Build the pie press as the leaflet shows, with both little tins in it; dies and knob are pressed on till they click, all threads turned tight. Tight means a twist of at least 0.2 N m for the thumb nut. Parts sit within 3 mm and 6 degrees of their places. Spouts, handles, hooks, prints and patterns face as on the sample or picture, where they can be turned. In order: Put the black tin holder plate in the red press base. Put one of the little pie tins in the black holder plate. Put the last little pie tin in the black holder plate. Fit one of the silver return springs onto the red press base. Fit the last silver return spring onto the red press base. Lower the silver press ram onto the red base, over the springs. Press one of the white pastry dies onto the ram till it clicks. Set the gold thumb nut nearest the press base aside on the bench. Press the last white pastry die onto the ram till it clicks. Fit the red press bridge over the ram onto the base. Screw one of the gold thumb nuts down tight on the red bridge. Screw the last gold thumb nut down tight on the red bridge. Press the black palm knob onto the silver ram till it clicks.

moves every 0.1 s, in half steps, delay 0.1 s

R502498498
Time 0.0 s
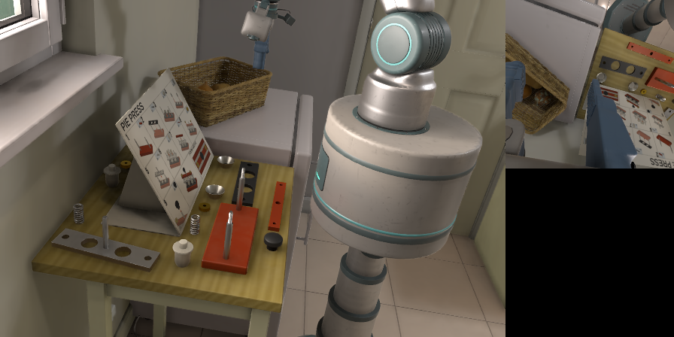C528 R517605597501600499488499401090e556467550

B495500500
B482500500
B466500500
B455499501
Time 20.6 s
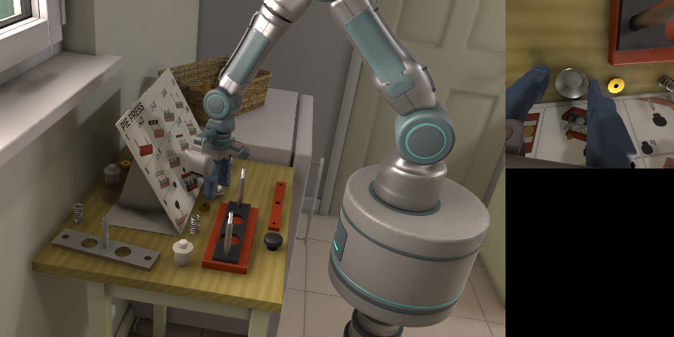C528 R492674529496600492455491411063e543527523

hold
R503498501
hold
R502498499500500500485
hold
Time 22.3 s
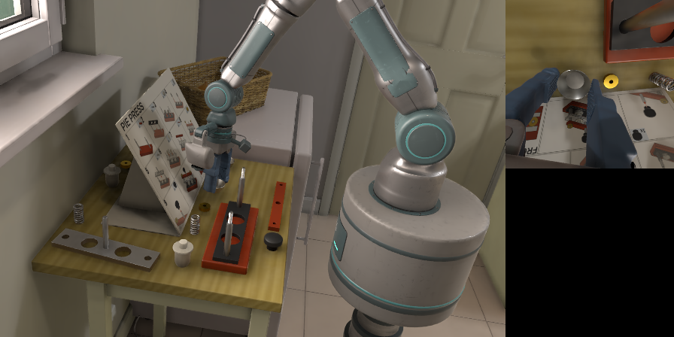C528 R492667527496600492454491411050e547523521

R493454372501518497500
R508468364500520500500
R523478366500524500500
R542488376498524501500
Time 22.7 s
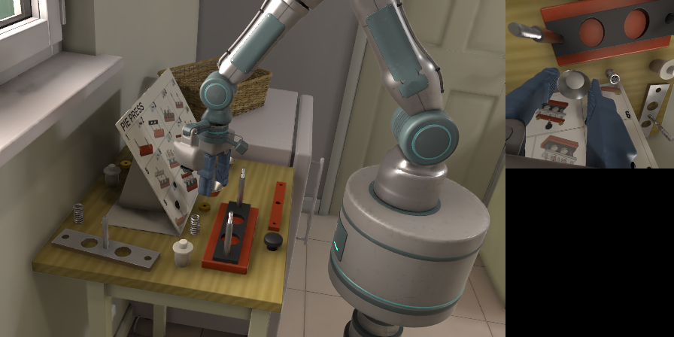C528 R491657503496600494444493417050e553518507

R550496389497524500500
R550508409497520500500
R543520431497516500500
R528528457497510500500
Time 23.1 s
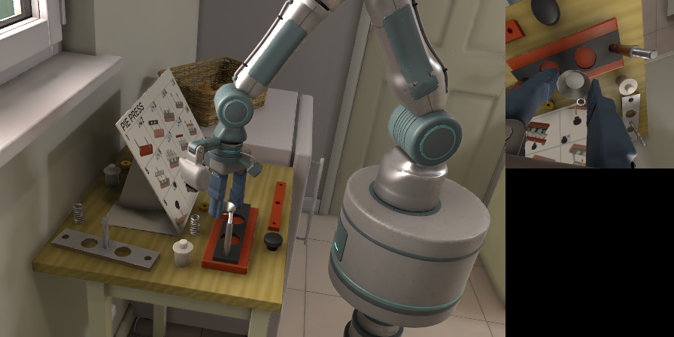C528 R499656480495600496431494428050e558515496

R514528480
R507518496
hold
hold
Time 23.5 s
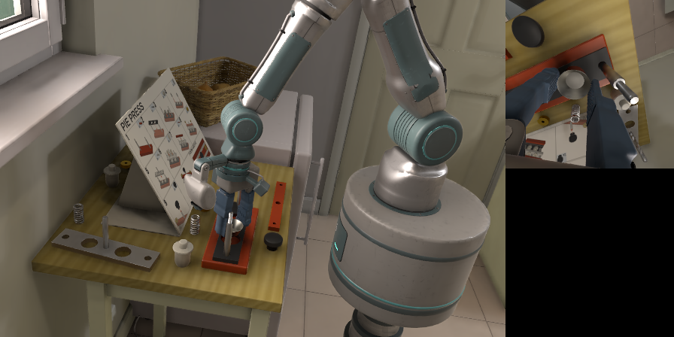C528 R503662474495600495428493431050e556517492

hold
hold
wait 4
R501508504
R502520507499500501500
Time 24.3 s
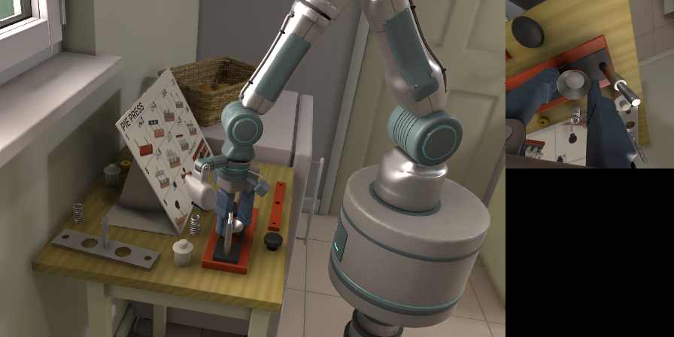C528 R503662474495600495428493431050e556517492

R501526504
R500520503
R501516501
R501512501
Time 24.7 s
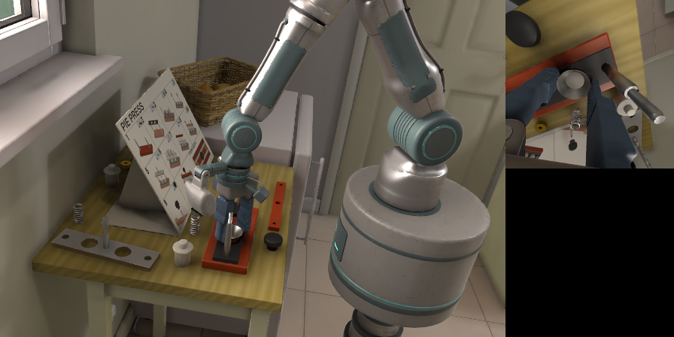C528 R503666475495600494428492431050e553519492

hold
hold
hold
R501498501500500500511
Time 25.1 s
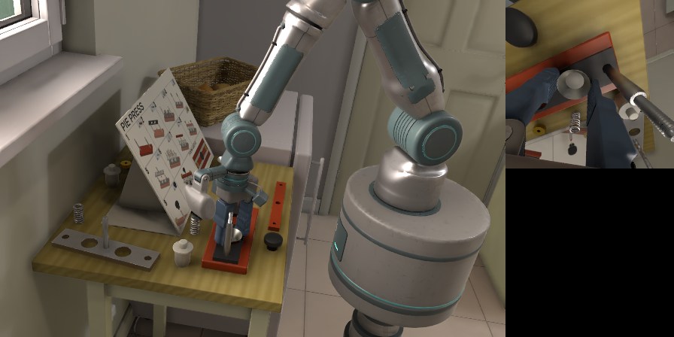C528 R503668475495600494428492431050e551520491

hold
hold
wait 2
R499498499
hold
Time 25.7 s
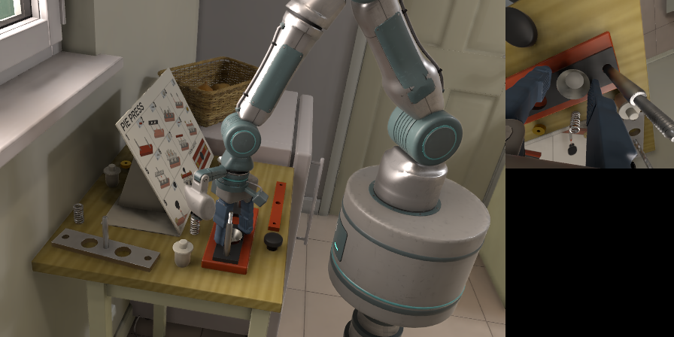C528 R503668475495600494428492431061e551520491

R500496497
R503496500
hold
hold
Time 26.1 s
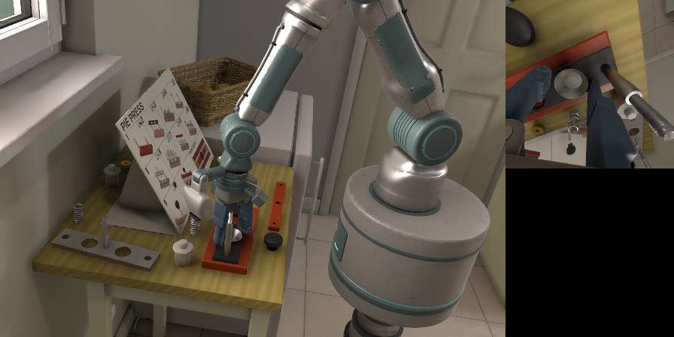C528 R502668474495600494428492431061e551521491

R500476503
R494454511500500500503
R475440537500496503500
R457446567500492503500
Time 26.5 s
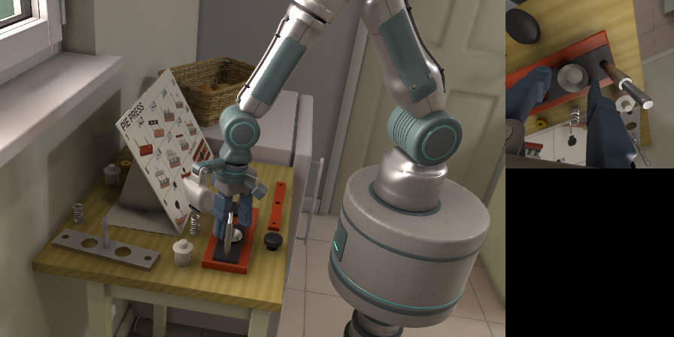C528 R501663475495600494428492431063e554518492

R442462598500488503500
R440478617501488501500
R453488631501488501500
R470494638501490501500
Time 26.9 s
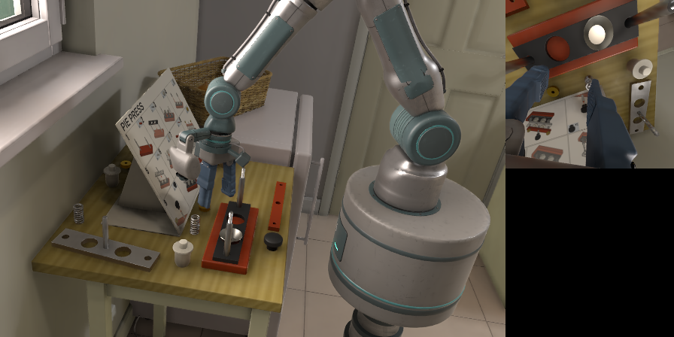C528 R490656495494600493434491425064e554517502

R491498641501494502500
R505500641503496500500
R514502642503496500500
R518504642
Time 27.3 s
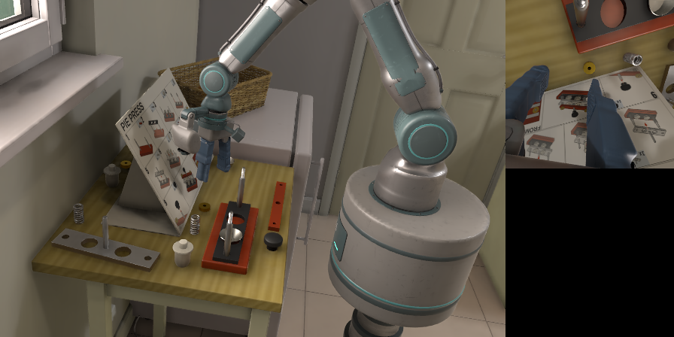C528 R488656523494600493438490422064e553518516

R522506642502498499500
R525508640502498499500
R525514635502498499500
R524518625
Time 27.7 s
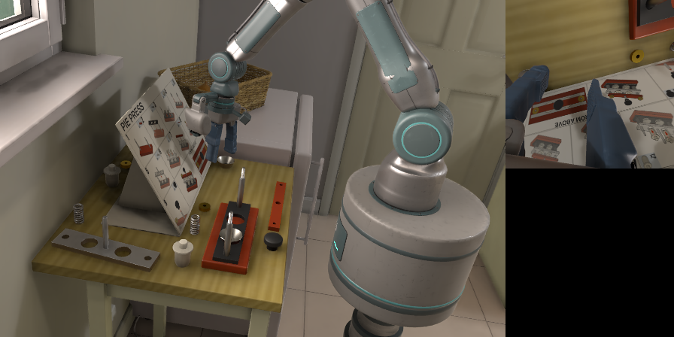C528 R492657552494599492439490421064e553520530

R521526604504498499500
R516530581
R511532549503498500500
R506530525
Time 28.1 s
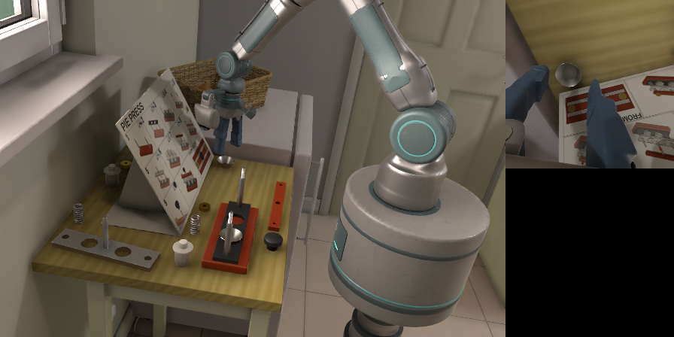C528 R495663572494600493440491420064e552526543

R503518508
R502506499502500499500
hold
hold
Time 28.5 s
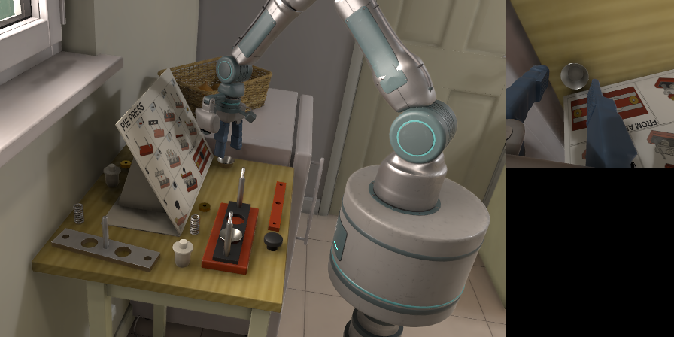C528 R496667574495600493441491420064e551528546

hold
hold
hold
R501496494
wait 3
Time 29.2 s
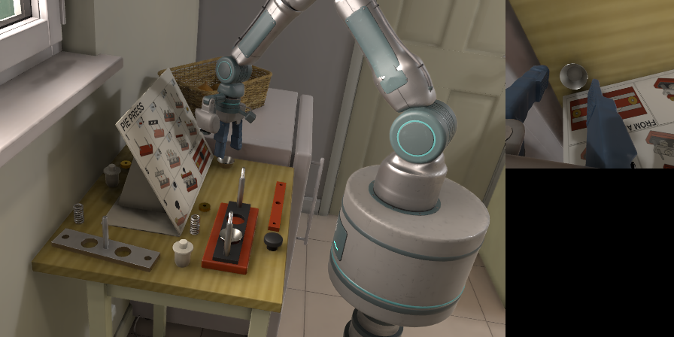C528 R495666573495600493441491420064e551528545

R504516499
R504534499
R504540499
R503530498
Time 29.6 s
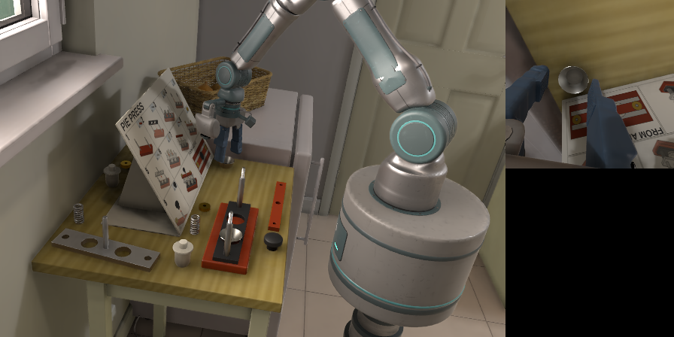C528 R496671574495600493441491420064e549530547

R504514499
R506504501
hold
R503498500
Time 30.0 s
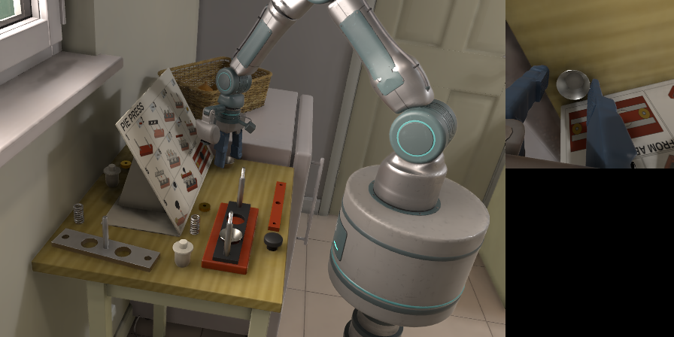C528 R496674574495600493441491420064e547532548

R502496499500500500484
hold
R502496499
hold
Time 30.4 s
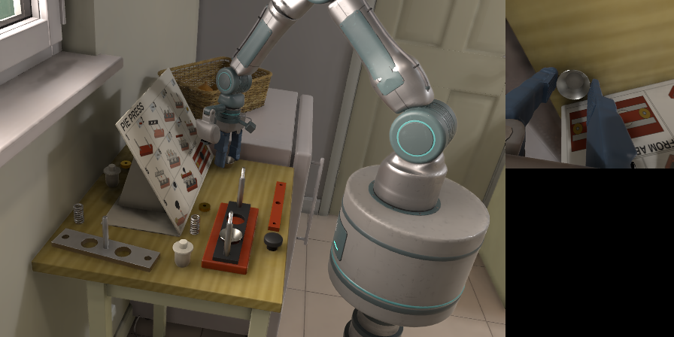C528 R496674574495600493441491420050e547532548

R502498499
hold
R502498499500500500497
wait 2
R501476494
R501456484
R497440455501502502500
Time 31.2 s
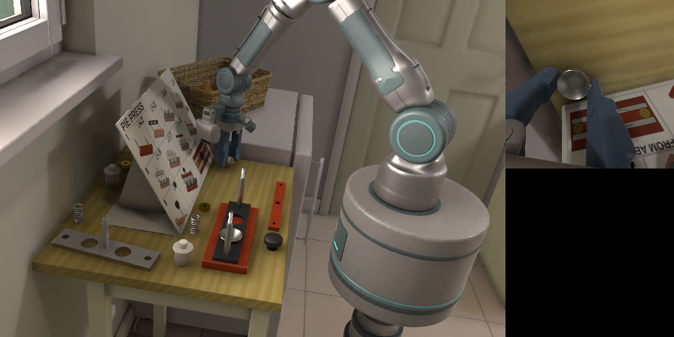C528 R496673574495600493441491420050e548532548

R494444420502504499500
R485452389502504499500
R479464373500504500500
R479474367500506500500
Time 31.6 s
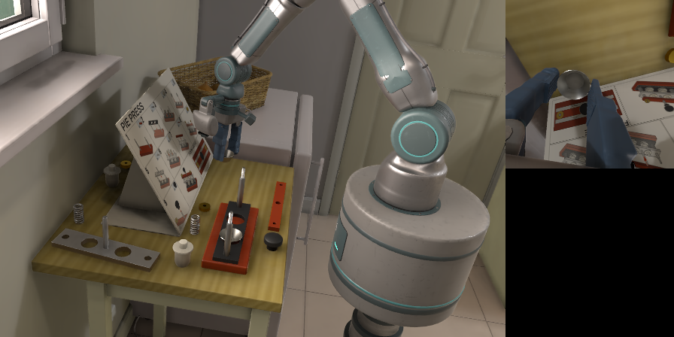C528 R495662560495600494439492421050e552524537

R479480365499506498500
R480482363499506498500
R483482362499506498500
R485482364500506500500
